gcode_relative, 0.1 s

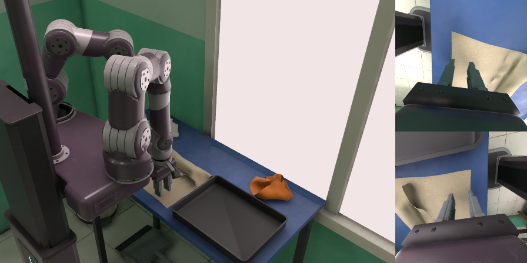R 257 -95 34, 0 -1 -100, -100 -1 0, 32. L 264 41 33, -1 0 -100, 100 2 -1, 32. Base. Camera -444 -913 1041, 60 56 -58, 69 -72 1

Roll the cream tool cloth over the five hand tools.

G4 P0
